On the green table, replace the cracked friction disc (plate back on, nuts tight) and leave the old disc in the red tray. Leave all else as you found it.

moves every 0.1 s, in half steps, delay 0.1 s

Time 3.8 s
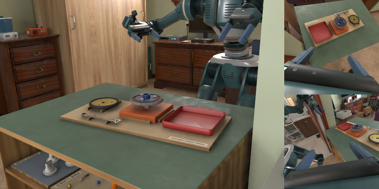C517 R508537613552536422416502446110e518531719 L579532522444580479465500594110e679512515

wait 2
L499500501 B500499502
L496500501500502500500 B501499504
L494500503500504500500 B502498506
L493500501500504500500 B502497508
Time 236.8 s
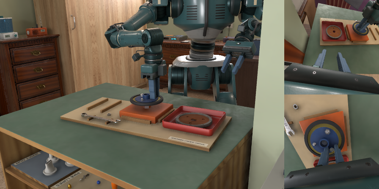C517 R507579503500600501548499588018e469527568 L577560515450571450430500571036e676537560

R500476500500464500500
R500486500500426500500
R499496498500400500500
R500500500500392500500
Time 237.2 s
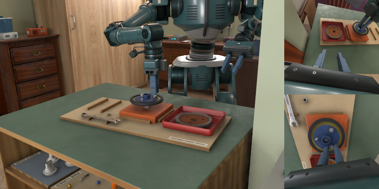C517 R508575503500600500520500598018e468525567 L577560515450571450430500571036e676537560

R500500500498392501500
R502500499497392499500
R502500499499392498500
R500498500500392500500
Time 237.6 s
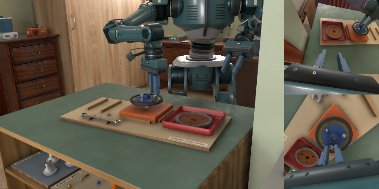C517 R508575503500600500443500582018e467522567 L577560515450571450430500571036e676537560

R500500500500392500500
R500500500500392500500
R500500500497392499500
R500500500497390499500
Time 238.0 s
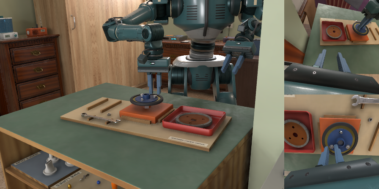C517 R508575503500600501401500516018e467520566 L577560515450571450430500571036e676537560

R500500500500390500500
R500500500500392500500
R500500500499392498500
R500500500497392499500
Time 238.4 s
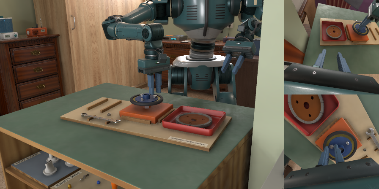C517 R508575503500600500421500439018e466518566 L577560515450571450430500571036e676537560

R500500500498392501500
R500500500500392500500
R502498499500392500500
R500500500500392500500
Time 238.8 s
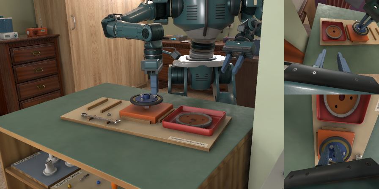C517 R508575503500600500490500401018e466516566 L577560515450571450430500571036e676537560

R500508500500412500500
R500522500500448500500
R500524500500476500500
hold
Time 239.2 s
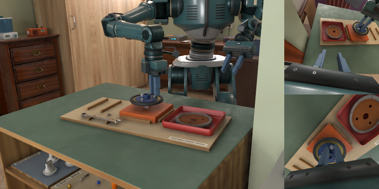C517 R508577503500600500549500413018e466516566 L577560515450571450430500571036e676537560

R500504500
hold
R500500500500500500489
hold
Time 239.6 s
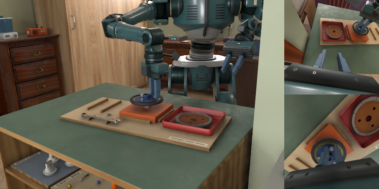C517 R508579503500600500553500415018e466517566 L577560515450571450430500571036e676537560

hold
hold
R500500500500526500500
R500500500500570500500
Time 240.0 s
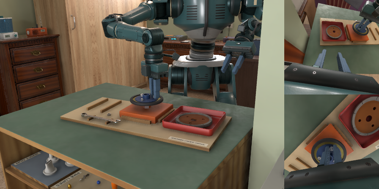C517 R508579503500600501553501415012e466517566 L577560515450571450430500571036e676537560

R500500500500600500500
R500500500500610500500
R500500500500612500500
R500500500500614500500
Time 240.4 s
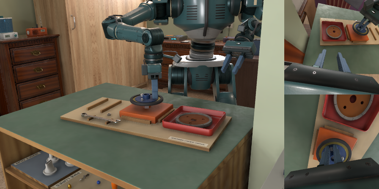C517 R508579503500600500491500400012e466518566 L577560515450571450430500571036e676537560

R500500500502612499500
R500500500502612499500
R500500500502612499500
R500500500500612500500
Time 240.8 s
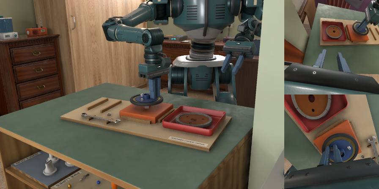C517 R508579503500600500420500441012e467520567 L577560515450571450430500571036e676537560

R500500500501614502500
R500500500503614501500
R500500500502612499500
R500500500500612500500
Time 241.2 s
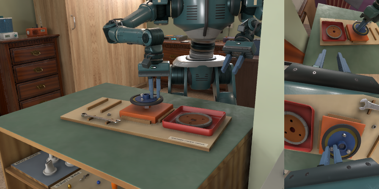C517 R508579503500600500402500520012e467523567 L577560515450571450430500571036e676537560

R500500500500612500500
R500500500502612499500
R500500500502612499500
R498500501503612501500
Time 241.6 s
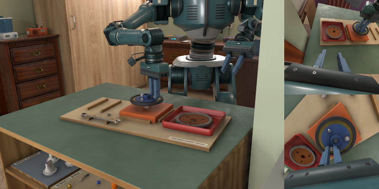C517 R508579503500600500449500586012e468525567 L577560515450571450430500571036e676537560

R498500501503612501500
R498500501501612502500
R498500501501588502500
R500500500500544500500
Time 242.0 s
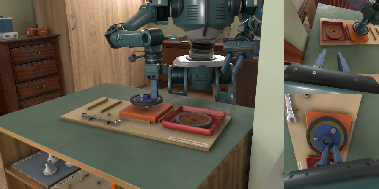C517 R508579503500600500530500595012e469528568 L577560515450571450430500571036e676537560

hold
hold
R498500501500500500510
R498500501500500500506
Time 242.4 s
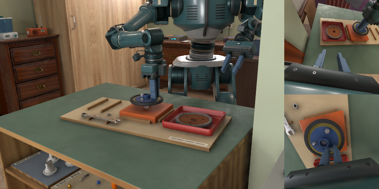C517 R508579503500600500548500588012e470529568 L577560515450571450430500571036e676537560

hold
hold
R502498499500498500500
R502486499500492500500
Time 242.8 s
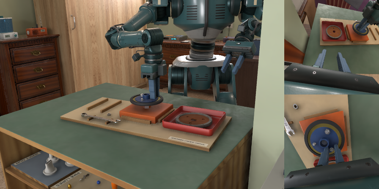C517 R507579503500600500548500588018e469529568 L577560515450571450430500571036e676537560

R500474500500478500500
R500478500500444500500
R500492500500410500500
R500500500500396500500
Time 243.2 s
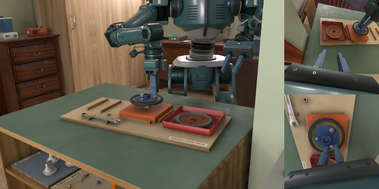C517 R508575503500600500520500598018e469527568 L577560515450571450430500571036e676537560

R499500498499392498500
R500500500499390498500
R500500500498392501500
R500498500498392501500
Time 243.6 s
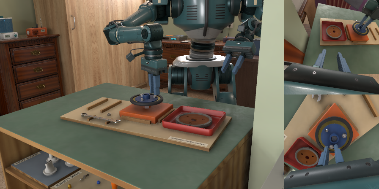C517 R507575503500600500443500582018e468524567 L577560515450571450430500571036e676537560

R500500500500392500500
R500500500499392498500
R500500500499392498500
R502498499497392499500
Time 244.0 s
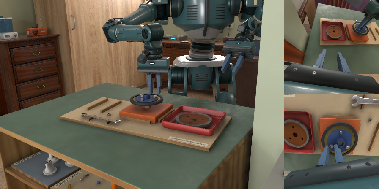C517 R508575503500600500401500516018e467521567 L577560515450571450430500571036e676537560

R500500500498390501500
R500500500498392501500
R500500500500392500500
R500498500500392500500
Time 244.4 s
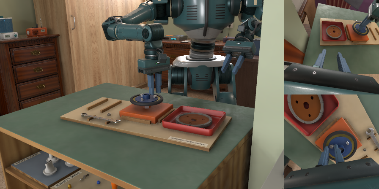C517 R508575503500600500421500439018e466519566 L577560515450571450430500571036e676537560

R500500500500392500500
R500500500499392498500
R500500500499392498500
R500500500498392501500
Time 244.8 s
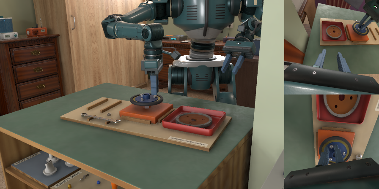C517 R508575503500600500489500401018e466517566 L577560515450571450430500571036e676537560

R502502499498396501500
R500516500500428500500
R500526500500464500500
R500522500500486500500
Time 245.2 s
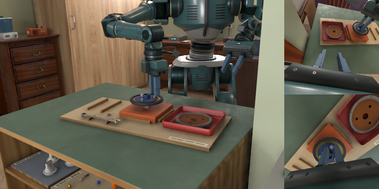C517 R508577503500600500549500413018e466516566 L577560515450571450430500571036e676537560

hold
hold
R500500500500502500489
hold
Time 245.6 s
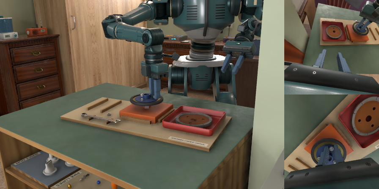C517 R508579503500600500553500415018e466517566 L577560515450571450430500571036e676537560

R500500500500500500500
hold
R500500500500508500500
R500500500500546500500
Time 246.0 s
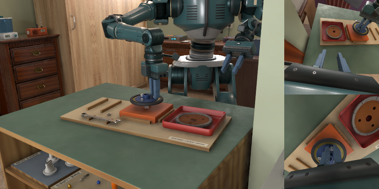C517 R508579503500600500552500414012e466517566 L577560515450571450430500571036e676537560

R500500500500588500500
R500500500502608499500
R500500500502612499500
R500500500500612500500
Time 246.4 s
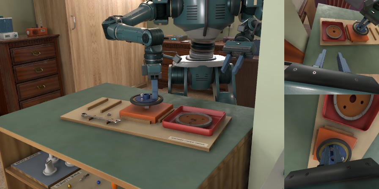C517 R508579503500600500490500400012e466519566 L577560515450571450430500571036e676537560

R500500500500612500500
R499500498502612499500
R499500498502612499500
R499500498501612502500
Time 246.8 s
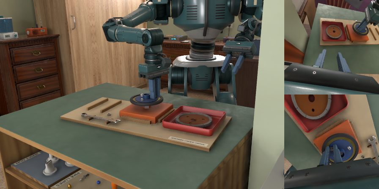C517 R508579503500600500420501440012e467521567 L577560515450571450430500571036e676537560

R499500498501614502500
R500500500500614500500
R500500500500612500500
R500500500500612500500
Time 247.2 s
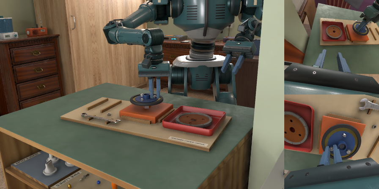C517 R508579503500600500402500520012e467523567 L577560515450571450430500571036e676537560

R500500500502612499500e502502499
R498500501502612499500
R498500501502612499500
R498500501503612501500
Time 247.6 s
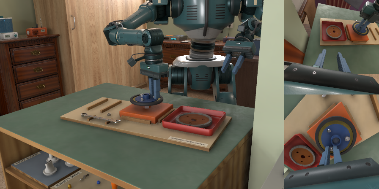C517 R508579503500600500449500586012e468524567 L577560515450571450430500571036e676537560

R500500500503612501500
R500502500501614502500
R498502501501606502500
R498502501502566499500
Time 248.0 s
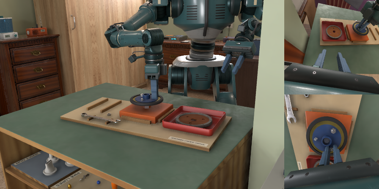C517 R508579503500600500530500596012e469527568 L577560515450571450430500571036e676537560

R498500501502524499500
hold
hold
R498500501500500500510
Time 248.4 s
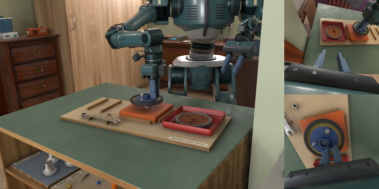C517 R508579503501600500548500588012e469528568 L577560515450571450430500571036e676537560

R498500501500500500506
hold
R502500499
R502498499501498502500
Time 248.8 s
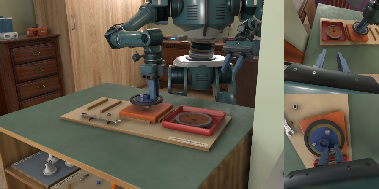C517 R507579503501600500548500588018e469528568 L577560515450571450430500571036e676537560

R502484499500490500500
R500472500500478500500
R500478500500444500500
R500492500500410500500
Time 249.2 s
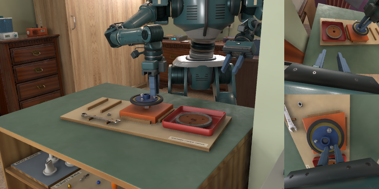C517 R508575503500600500536500593018e469527568 L577560515450571450430500571036e676537560

R499498498497396499500
R500500500497394499500
R500500500500392500500
R502500499500390500500
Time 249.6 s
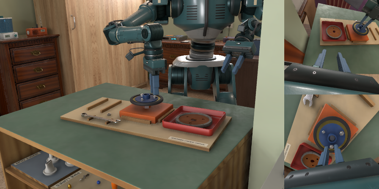C517 R507575503500600500461500592018e468524567 L577560515450571450430500571036e676537560

R502500499499390498500
R500500500497392499500
R500500500498392501500
R500500500500392500500
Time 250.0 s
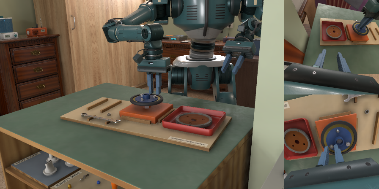C517 R508575503500600500406500535018e467521567 L577560515450571450430500571036e676537560

R500500500500392500500
R500498500497392499500
R500500500499390498500
R500500500500392500500
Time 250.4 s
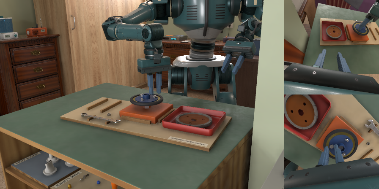C517 R508575503500600500410500456018e466519566 L577560515450571450430500571036e676537560

R500500500498392501500
R500500500498392501500
R500500500500392500500
R500500500500392500500
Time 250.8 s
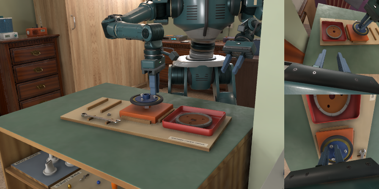C517 R507575503500600500470500405018e466517566 L577560515450571450430500571036e676537560

R500498500499392498500
R500502500500398500500
R500516500500428500500
R502528499500462500500
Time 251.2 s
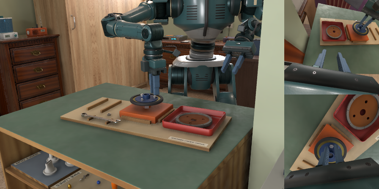C517 R508575503500600500544500410018e466516566 L577560515450571450430500571036e676537560

R500522500
R500508500500498500500
hold
R500500500500500500489
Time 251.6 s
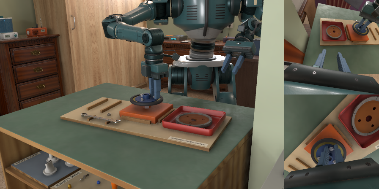C517 R508579503500600500553500415018e466517566 L577560515450571450430500571036e676537560

hold
hold
hold
R500500500500508500500
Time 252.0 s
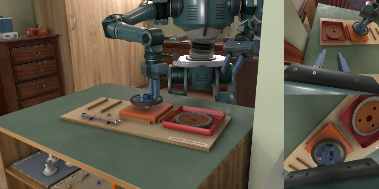C517 R508579503500600500553500415012e466517566 L577560515450571450430500571036e676537560

R500500500500542500500
R500500500500578500500
R500500500500594500500
R500500500500598500500
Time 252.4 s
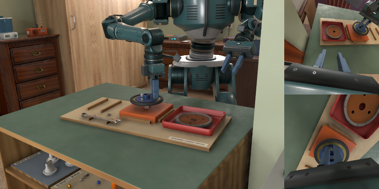C517 R508579503500600500516500401012e466518566 L577560515450571450430500571036e676537560

R500500500500600500500
R499500498500592500500
R499500498500560500500
hold
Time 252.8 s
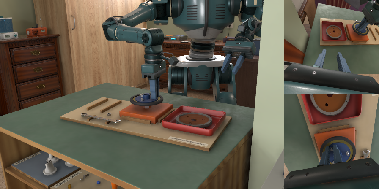C517 R508579503500600500452500413013e466519566 L577560515450571450430500571036e676537560

hold
R499500498500502500500
R499500498500502500510
R499500498500502500506
hold
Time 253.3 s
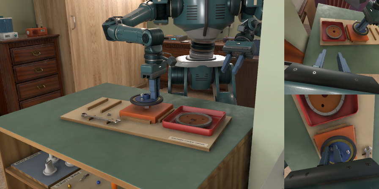C517 R508579503500600500448500415013e467520566 L577560515450571450430500571036e676537560

hold
hold
R501494502
R501486502
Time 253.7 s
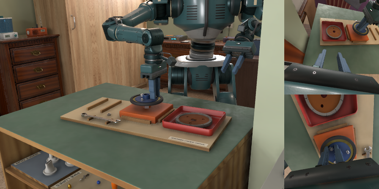C517 R508579503500600500447500415019e467520566 L577560515450571450430500571036e676537560

R498478501
R495476499500498500504
R483478499500492500500
R467484499500484500500
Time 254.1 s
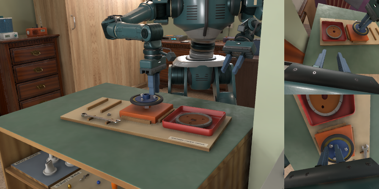C517 R507574503500600500448500415023e466518566 L577560515450571450430500571036e676537560

R443492499500474500500
R425496498500468500500
R410500498500462500500
R404500499500458500500
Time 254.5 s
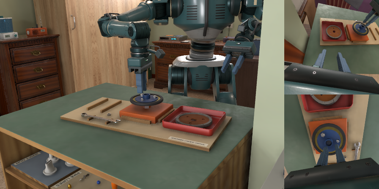C517 R493573503500600500466500406023e461516570 L577560515450571450430500571036e676537560

R401502498500456500500
R403504497500456500500
R416516499500456500500
R434532499498458501500
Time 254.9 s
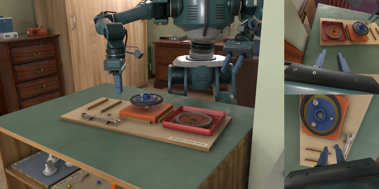C517 R472573502500600500498500400023e457514575 L577560515450571450430500571036e676537560

R458548499498462501500
R477552500500466500500
R491546501500474500500
R497532499498484501500
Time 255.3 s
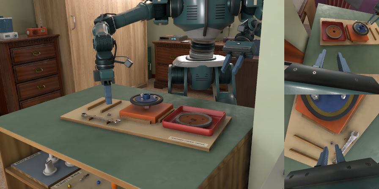C517 R464583502501600500525500403023e456516576 L577560515450571450430500571036e676537560

R500516500
hold
R500500500
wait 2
R500506500500500500497
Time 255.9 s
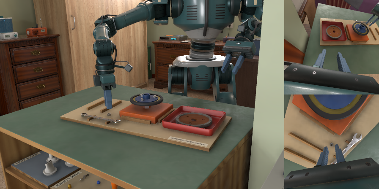C517 R464586502500600500530500405023e457518576 L577560515450571450430500571036e676537560

R500514500
R500522500
R500526500
R500526500
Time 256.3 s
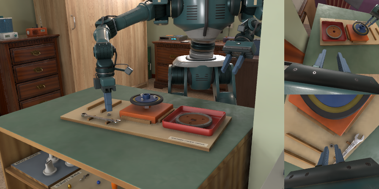C517 R464590502500600500530500405020e457519576 L577560515450571450430500571036e676537560

R500522500
R500516500
R500508500
R498504501
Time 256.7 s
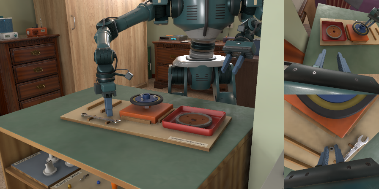C517 R464594502500600500530500405020e459521575 L577560515450571450430500571036e676537560

hold
hold
R500500500500500500488
hold
hold
